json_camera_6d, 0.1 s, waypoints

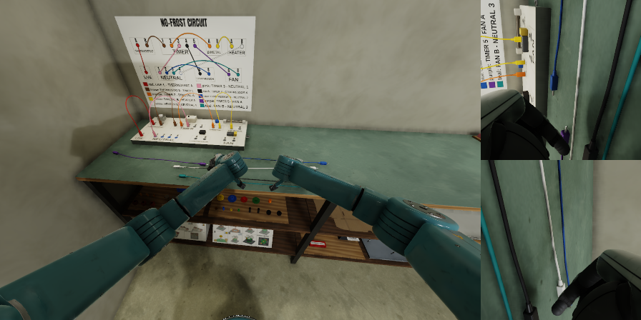R 273 74 653, 70 57 42, 9 -66 74, 9, tips 15 30 124, 16 64 125, 6 44 74. L -136 48 682, -71 48 52, -10 66 -74, 10, tips 15 -29 124, 16 -65 125, 6 -44 74. Base. Camera 524, 0 -75 -66
{"right": {"position": [0.273, 0.074, 0.653], "rotation": [-0.705, 0.486, 0.517, 0.090, -0.661, 0.745], "gripper": 0.009, "thumb": [0.015, 0.030, 0.124], "index": [0.016, 0.064, 0.125], "middle": [0.006, 0.044, 0.074]}, "left": {"position": [-0.136, 0.048, 0.682], "rotation": [0.701, 0.576, 0.421, -0.097, 0.662, -0.743], "gripper": 0.010, "thumb": [0.015, -0.029, 0.124], "index": [0.016, -0.065, 0.125], "middle": [0.006, -0.044, 0.074]}, "base": [0.000, 0.000, 0.000]}

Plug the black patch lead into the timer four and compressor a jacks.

{"right": {"position": [0.275, 0.083, 0.662], "rotation": [-0.708, 0.478, 0.520, 0.094, -0.666, 0.740], "gripper": 0.009, "thumb": [0.015, 0.028, 0.124], "index": [0.015, 0.065, 0.125], "middle": [0.006, 0.043, 0.074]}, "left": {"position": [-0.134, 0.057, 0.691], "rotation": [0.706, 0.568, 0.423, -0.094, 0.667, -0.739], "gripper": 0.009, "thumb": [0.015, -0.028, 0.125], "index": [0.016, -0.064, 0.126], "middle": [0.006, -0.043, 0.074]}, "base": [0.000, 0.000, 0.000]}
